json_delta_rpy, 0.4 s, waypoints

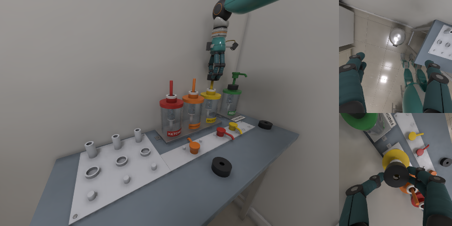R 425 -603 242, -1 0 -100, -72 70 0, 45, tips 0 -30 145, 12 31 146, -12 31 146. L 490 290 369, 0 0 -100, 0 -100 0, 126, tips 0 75 145, 12 -74 147, -12 -74 147. Base. Head -45 24. Camera 173 -65 295, 65 -64 -41, -70 -71 0

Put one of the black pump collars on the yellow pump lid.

{"right": {"position": {"x": 0.6, "y": 1.0, "z": -8.2}, "rotation": {"roll": 1.0, "pitch": 1.8, "yaw": 0.0}, "grip": 0.23, "thumb": {"thumb_x": 0.0, "thumb_y": 28.0, "thumb_z": -10.0}, "index": {"index_x": 0.0, "index_y": -24.8, "index_z": -7.0}, "middle": {"middle_x": 0.0, "middle_y": -24.8, "middle_z": -7.0}}, "left": {"position": {"x": -0.1, "y": -0.1, "z": 0.0}}, "base": {"forward": -0.1, "left": 0.0, "turn_left": 0.0}, "head": {"pan": 0.1, "tilt": 0.1}}
